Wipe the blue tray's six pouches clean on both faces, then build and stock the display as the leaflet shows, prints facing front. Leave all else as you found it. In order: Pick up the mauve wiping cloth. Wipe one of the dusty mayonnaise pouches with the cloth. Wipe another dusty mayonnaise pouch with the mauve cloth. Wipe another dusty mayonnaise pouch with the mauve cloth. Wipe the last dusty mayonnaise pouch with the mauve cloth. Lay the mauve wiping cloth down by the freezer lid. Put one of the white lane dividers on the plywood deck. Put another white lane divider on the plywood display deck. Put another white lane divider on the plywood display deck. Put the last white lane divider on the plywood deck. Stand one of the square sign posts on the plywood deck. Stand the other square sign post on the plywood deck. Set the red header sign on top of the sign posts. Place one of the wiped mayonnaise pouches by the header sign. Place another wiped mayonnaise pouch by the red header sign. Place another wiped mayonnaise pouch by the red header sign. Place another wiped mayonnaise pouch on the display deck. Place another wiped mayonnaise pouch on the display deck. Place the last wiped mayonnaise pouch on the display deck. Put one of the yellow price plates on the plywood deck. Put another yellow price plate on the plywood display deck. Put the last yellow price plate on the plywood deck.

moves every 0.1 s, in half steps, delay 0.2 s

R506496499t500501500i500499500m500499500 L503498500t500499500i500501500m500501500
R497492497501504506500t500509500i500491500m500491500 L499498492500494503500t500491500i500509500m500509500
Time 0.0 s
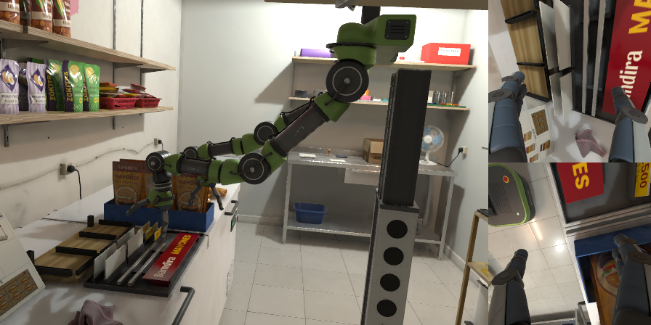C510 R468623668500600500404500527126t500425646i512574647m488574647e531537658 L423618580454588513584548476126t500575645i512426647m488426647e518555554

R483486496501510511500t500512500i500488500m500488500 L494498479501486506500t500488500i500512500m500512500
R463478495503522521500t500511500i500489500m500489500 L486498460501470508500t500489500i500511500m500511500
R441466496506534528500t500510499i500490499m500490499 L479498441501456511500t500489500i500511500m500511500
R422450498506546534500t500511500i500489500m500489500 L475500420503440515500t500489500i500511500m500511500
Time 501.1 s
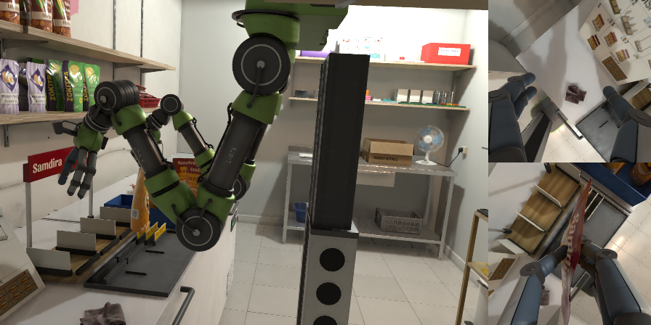C510 R415564598482593532587500550000t500492647i512506648m488506648e497575577 L405557468471593476438501578102t500561645i512441647m488441647e484575463

R472490625502548501500
R473490620502546501500
R477490613502544501500
R478490599502538501500
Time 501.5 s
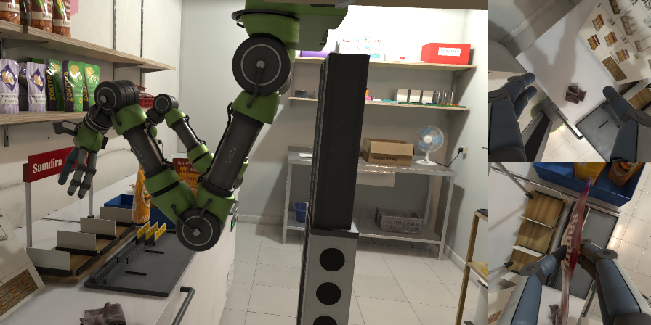C510 R409564620491593536597500524000t500492647i512506648m488506648e490571583 L405557469471593476438501578102t500561645i512441647m488441647e484575463

R481490586502534501500
R485490568502526501500
R490490554502520501500
R494490536502514501500
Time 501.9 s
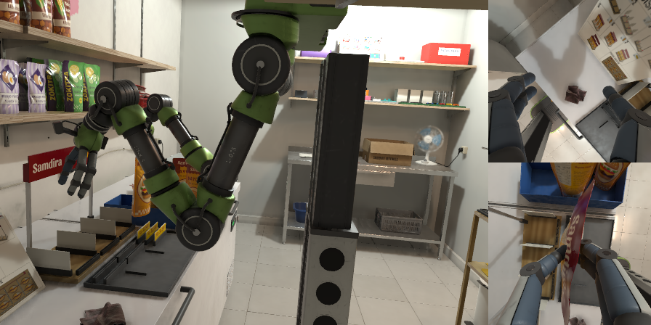C510 R405565638500593537600499500000t500492647i512506648m488506648e484567589 L405557469471593476438501578102t500561645i512441647m488441647e484575463

R498490522502510501500
R499490507
hold
hold
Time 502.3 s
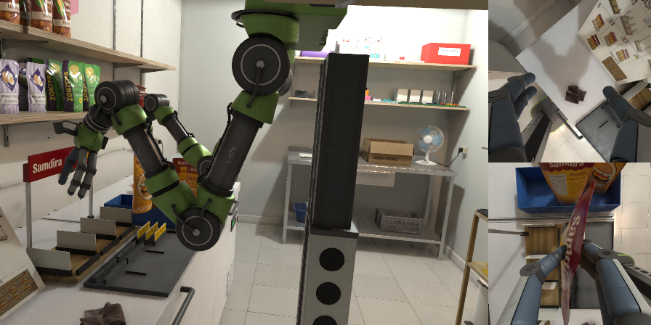C510 R404565644503593537600500494000t500492647i512506648m488506648e482566592 L405557469471593476438501578102t500561645i512441647m488441647e484575463

R503490497502500501500
R503490497
hold
hold
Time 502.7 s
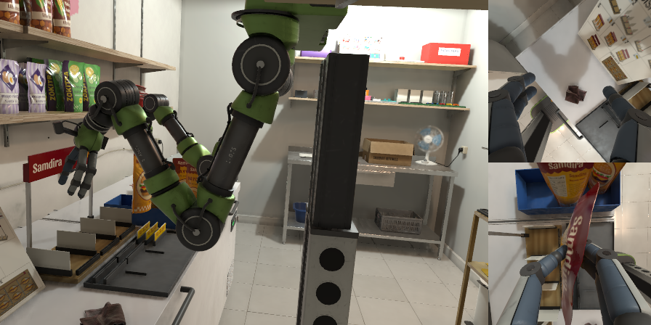C510 R404564644503593537600500493000t500492647i512506648m488506647e481565592 L405557469471593476438501578102t500561645i512441647m488441647e484575463

hold
hold
hold
hold
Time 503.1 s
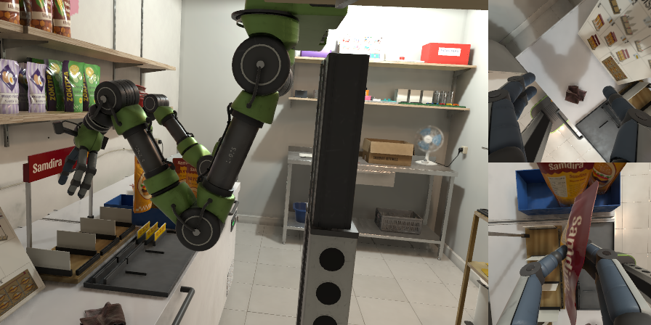C510 R404564644503593537600500493000t500492647i512505647m488506647e481566592 L405557469471593476438501578102t500561645i512441647m488441647e484575463

hold
hold
R504490495
hold
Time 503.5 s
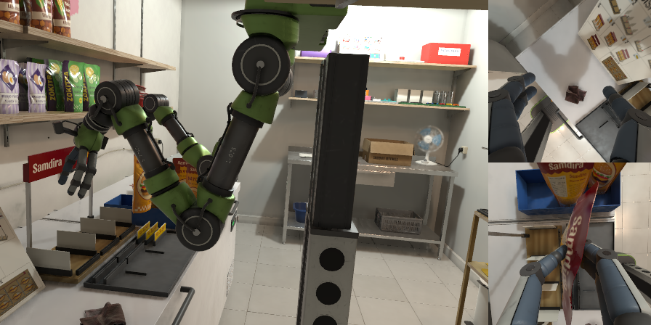C510 R404564644503593537600500493000t500492647i512505647m488505647e481566592 L405557469471593476438501578102t500561645i512441647m488441647e484575463

hold
hold
hold
hold
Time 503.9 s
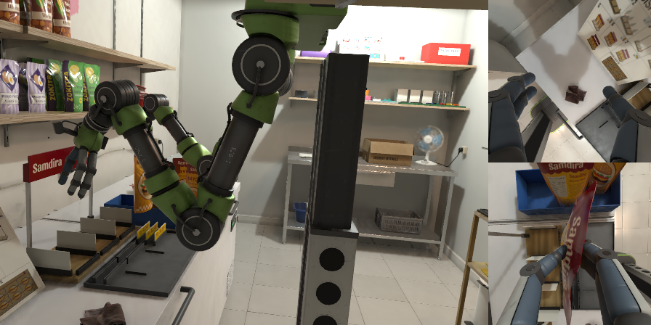C510 R404564644503593537600500493000t500491648i512505647m488505647e482566592 L405557469471593476438501578102t500561645i512441647m488441647e484575463

hold
hold
hold
hold
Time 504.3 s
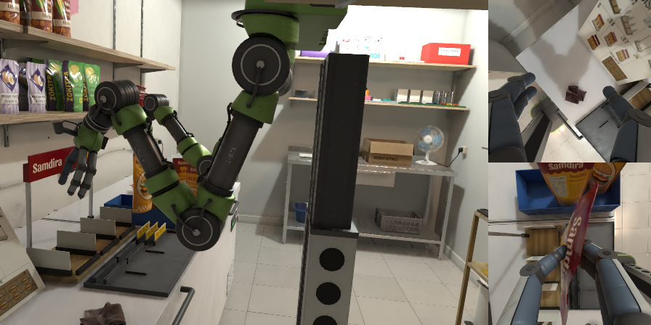C510 R404564644503593537600500493000t500491648i512505647m488504647e482566592 L405557469471593476438501578102t500561645i512441647m488441647e484575463

hold
hold
hold
hold
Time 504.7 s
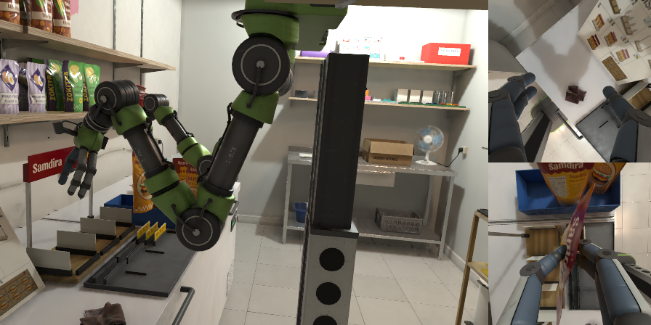C510 R404564644503593537600500493000t500491648i512505647m488504647e482566592 L405557469471593476438501578102t500561645i512441647m488441647e484575463

hold
hold
hold
hold
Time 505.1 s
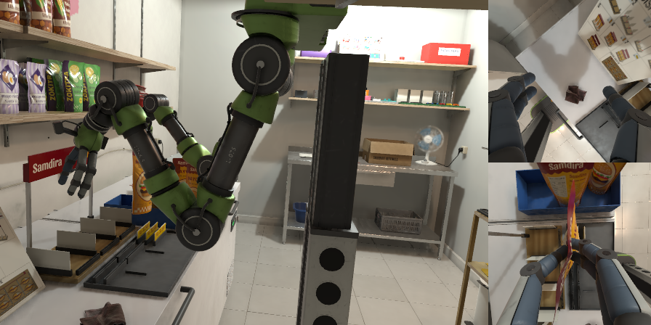C510 R404564644503593537600500493000t500493647i512506648m488507648e482566592 L405557469471593476438501578102t500561645i512441647m488441647e484575463

hold
hold
hold
hold
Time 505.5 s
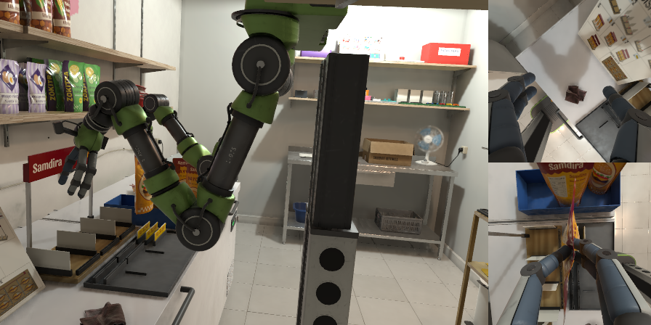C510 R404564644503593537600500493000t500495646i512507649m488508649e482566592 L405557469471593476438501578102t500561645i512441647m488441647e484575463

hold
hold
hold
hold
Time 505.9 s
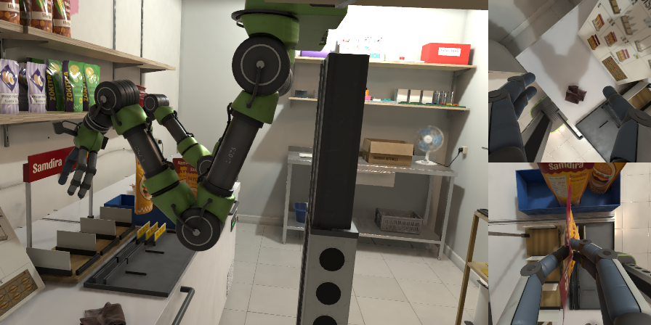C510 R404564644503593537600500493000t500494647i512505647m488507648e482566592 L405557469471593476438501578102t500561645i512441647m488441647e484575463

hold
hold
hold
hold
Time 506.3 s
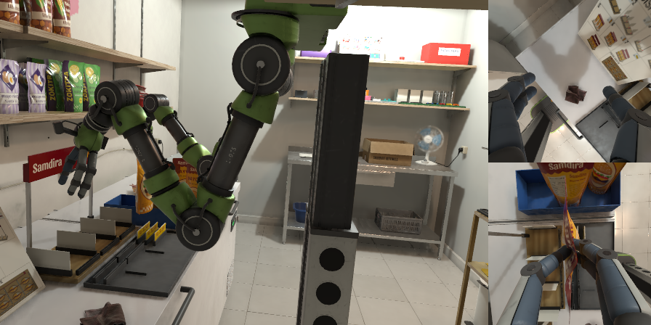C510 R404564644503593537600500493000t500495646i512506648m488508649e482566592 L405557469471593476438501578102t500561645i512441647m488441647e484575463

hold
hold
hold
R497492495
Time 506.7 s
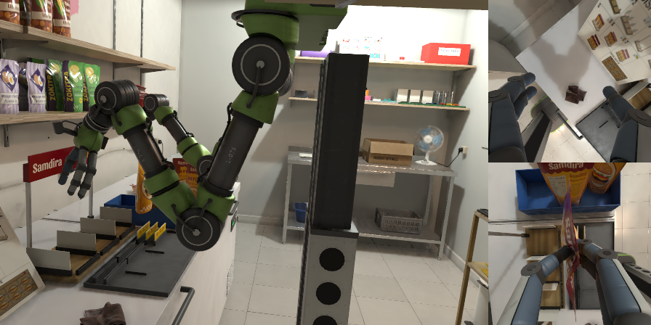C510 R404564644503593537600500493000t500495646i512506648m488508649e481566592 L405557469471593476438501578102t500561645i512441647m488441647e484575463

R490492497503500503500
R477496497503500505500
R464498499504502508500
R450500501503502513500
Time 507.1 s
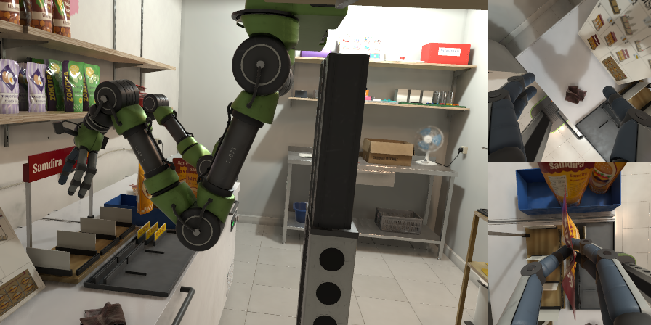C510 R403565644502593537600501493000t500494646i512506648m488507648e481565592 L405557469471593476438501578102t500561645i512441647m488441647e484575463

R436502502501502514500
R423504502502502517500
R411508502503502518500m500485493
R401510504505502522500
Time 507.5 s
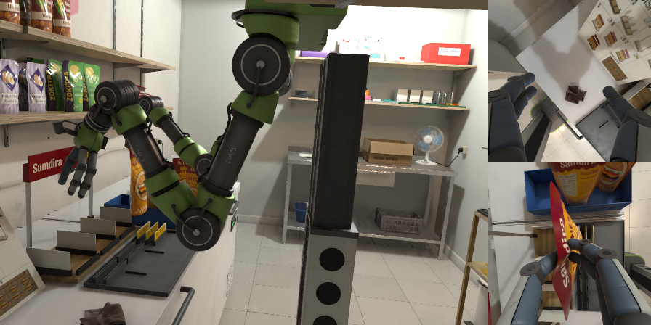C510 R393566645497593538599507492000t500491648i512504647m488504646e478563592 L405557469471593476438501578102t500561645i512441647m488441647e484575463

R395512504504502524500
R398516504504502524500
R404520504505502522500
R415526503503502521500
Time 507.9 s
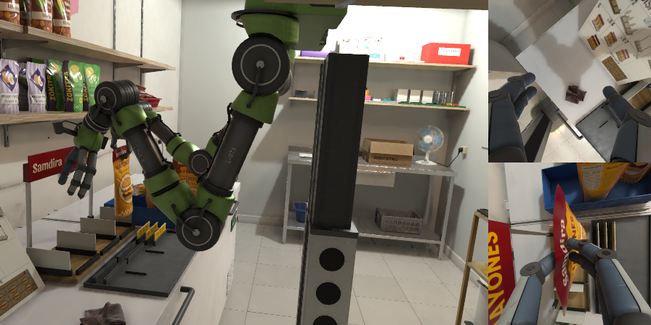C510 R376570647487591539598518490000t500492648i512504647m488506647e472559592 L405557469471593476438501578102t500561645i512441647m488441647e484575463

R426530501503502518500
R442532501503502515500
R456532500503502513500
R472528500
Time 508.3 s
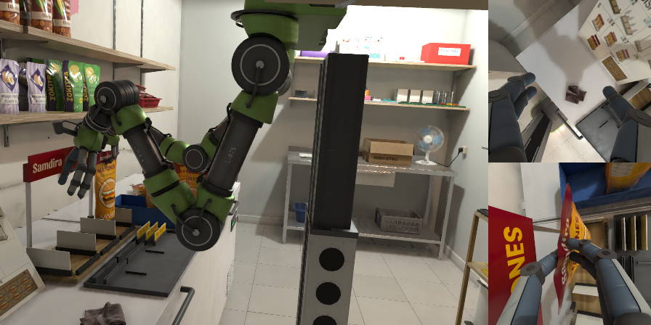C510 R361576648479589540595528489000t500491648i512505648m488506647e467556593 L405557469471593476438501578102t500561645i512441647m488441647e484575463

R484526497
R494516498502500504500
R501512496
R504514495
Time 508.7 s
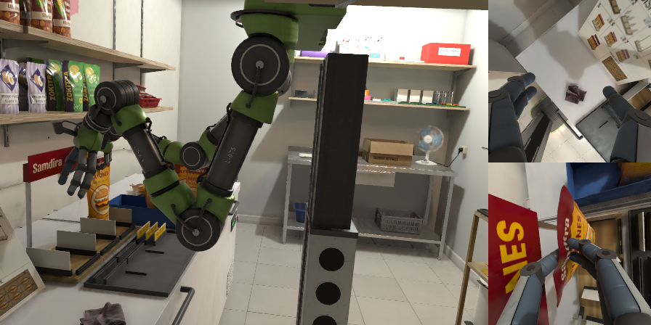C510 R356583648475588541594532488000t500491648i512505648m488506647e466555593 L405557469471593476438501578102t500561645i512441647m488441647e484575463

R504520495
R504526495
R504526495
R504516495
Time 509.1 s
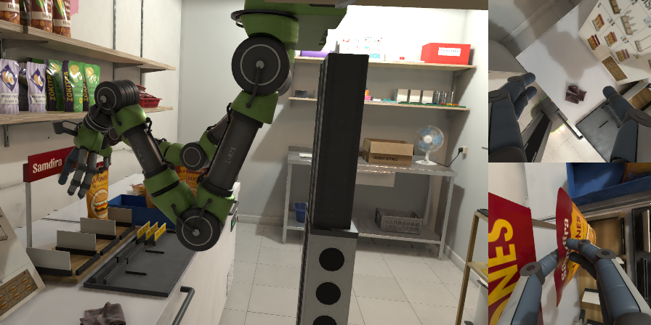C510 R355587648475588541594533488000t500491648i512503647m488506646e467555592 L405557469471593476438501578102t500561645i512441647m488441647e484575463

hold
hold
hold
hold
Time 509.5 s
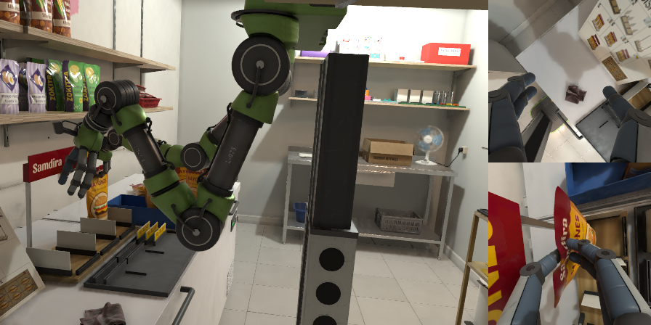C510 R355590648474587541594533489000t500490648i512503647m488505646e467556592 L405557469471593476438501578102t500561645i512441647m488441647e484575463

hold
hold
hold
hold
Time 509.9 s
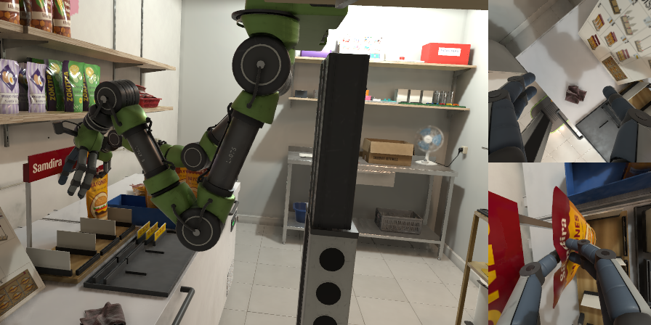C510 R355590648474587541594533489000t500490648i512503646m488505646e467556592 L405557469471593476438501578102t500561645i512441647m488441647e484575463

hold
hold
hold
hold
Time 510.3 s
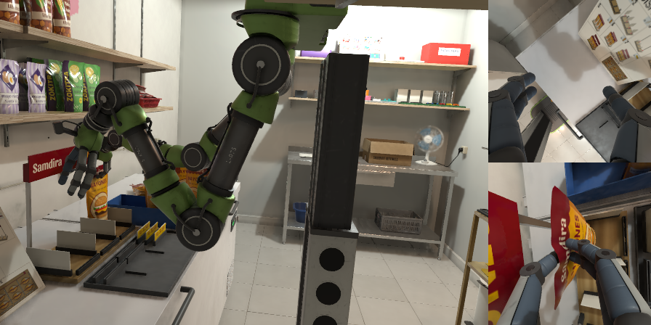C510 R355590648474587541594533489000t500491648i512503646m488505647e467556592 L405557469471593476438501578102t500561645i512441647m488441647e484575463

hold
hold
hold
hold
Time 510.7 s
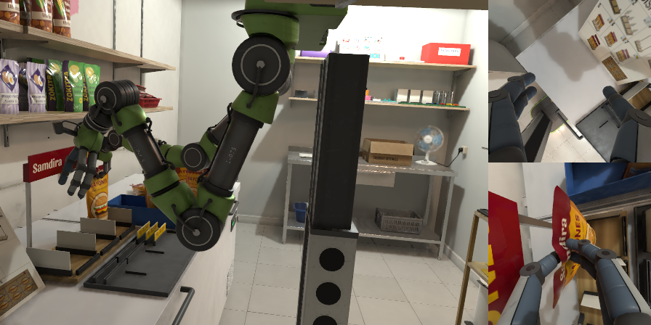C510 R355591648474587541594533489000t500492648i512503646m488506647e467556592 L405557469471593476438501578102t500561645i512441647m488441647e484575463

hold
hold
hold
hold
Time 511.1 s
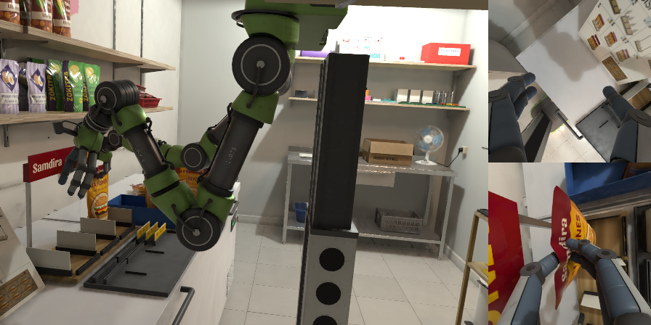C510 R355590648474587541594533489000t500493647i512504647m488505646e467556592 L405557469471593476438501578102t500561645i512441647m488441647e484575463

hold
hold
hold
hold
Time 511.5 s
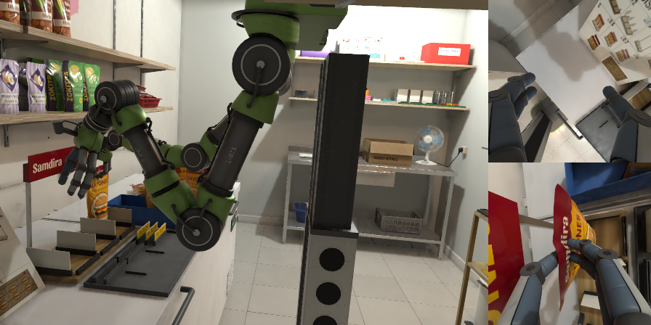C510 R355590648474587541594533489000t500492647i512505647m488504646e467556592 L405557469471593476438501578102t500561645i512441647m488441647e484575463

hold
hold
hold
hold
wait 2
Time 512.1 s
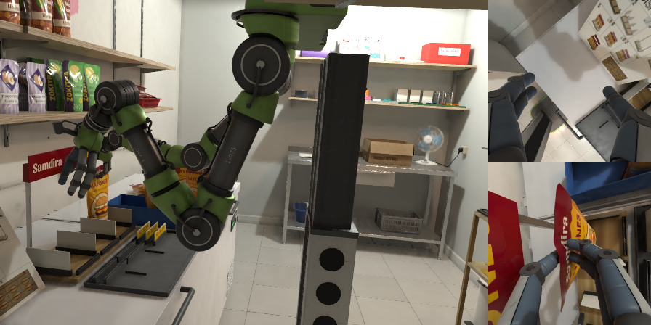C510 R355590648474587541594533489000t500491648i512504645m488503646e467556592 L405557469471593476438501578102t500561645i512441647m488441647e484575463

hold
hold
hold
hold
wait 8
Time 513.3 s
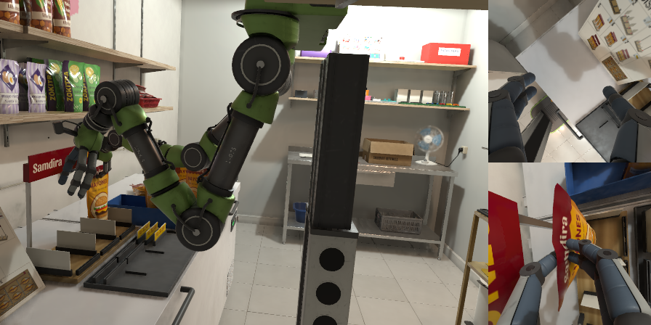C510 R355590648474587541594533489000t500491648i512503645m488503646e467556592 L405557469471593476438501578102t500561645i512441647m488441647e484575463

hold
hold
hold
hold
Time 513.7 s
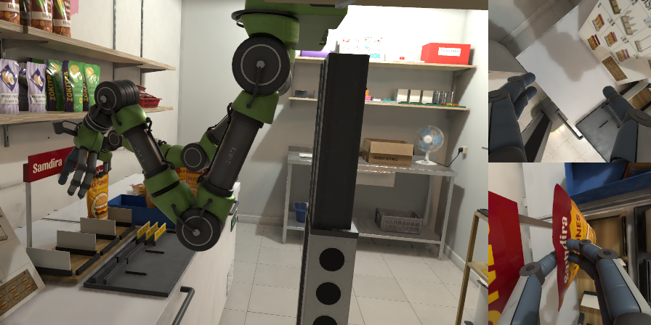C510 R355590648475587541594533489000t500490648i512503645m488503646e467556592 L405557469471593476438501578102t500561645i512441647m488441647e484575463

hold
hold
Rm500484491
hold
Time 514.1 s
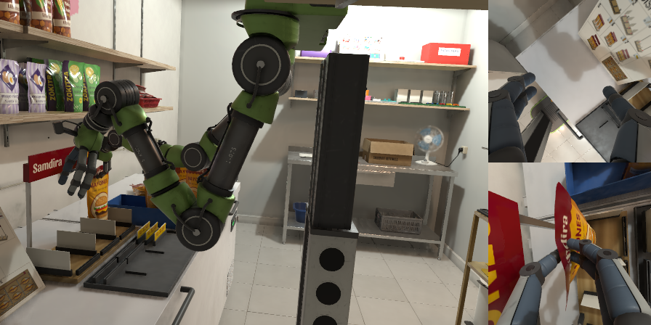C510 R355590648474587541594533489000t500492647i512504646m488505648e467556592 L405557469471593476438501578102t500561645i512441647m488441647e484575463

hold
hold
R503500500t500518490i500480489m500482491
Rt500501497i500491493m500492494
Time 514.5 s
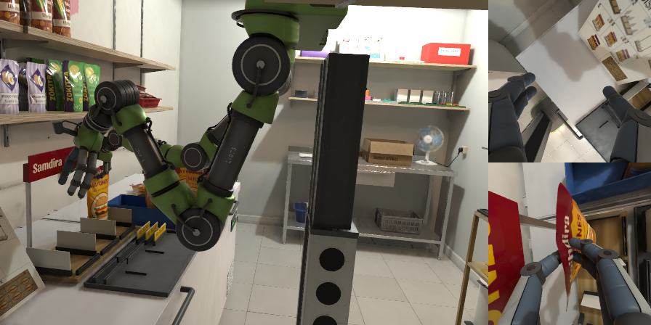C510 R355590648474587541594533489000t500498644i512510650m488510649e467556592 L405557469471593476438501578102t500561645i512441647m488441647e484575463

Rt500480503i500507496m500506496
Rt500476503i500513497m500513497
R503496497498500499500t500473504i500516499m500516499
Rt500484502i500511500m500511501
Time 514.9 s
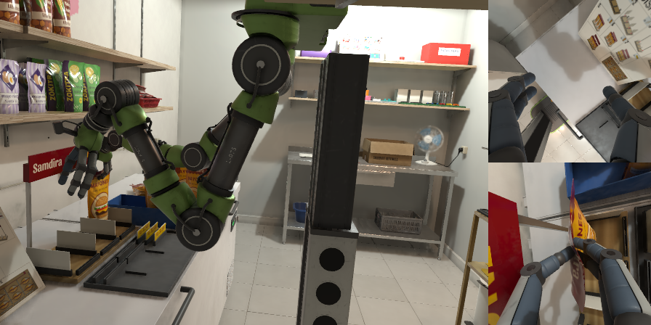C510 R355591648474587541594533489003t500492643i512513647m488513646e467555592 L405557469471593476438501578102t500561645i512441647m488441647e484575463

Rt500494501i500504500m500504500
hold
hold
hold
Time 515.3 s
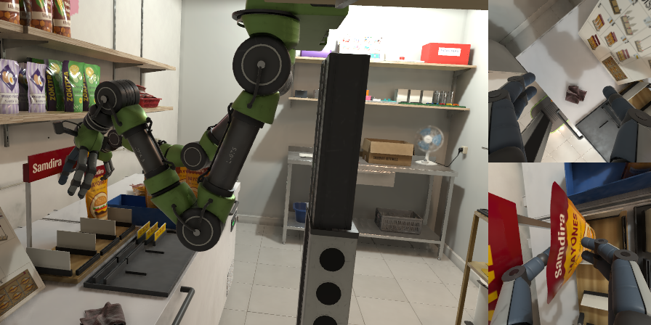C510 R355591648475588541594532488035t500473646i512526647m488525647e467555592 L405557468471593476438501578102t500561645i512441647m488441647e484575463

R504498498
hold
hold
hold
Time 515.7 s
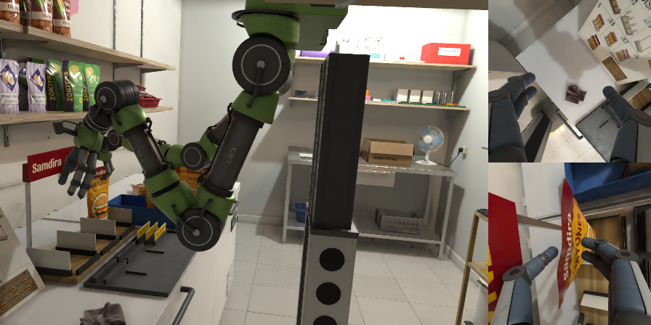C510 R355591648475588541594532488034t500474646i512525647m488525646e467555592 L405557468471593476438501578102t500561645i512441647m488441647e484575463

hold
hold
hold
hold
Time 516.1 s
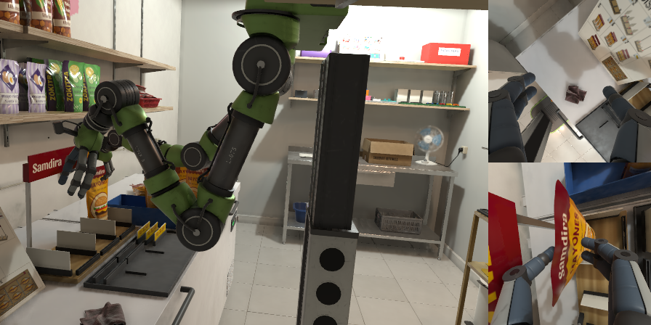C510 R355591648475588541594532488034t500474646i512525647m488525646e467555592 L405557468471593476438501578102t500561645i512441647m488441647e484575463

hold
hold
hold
hold
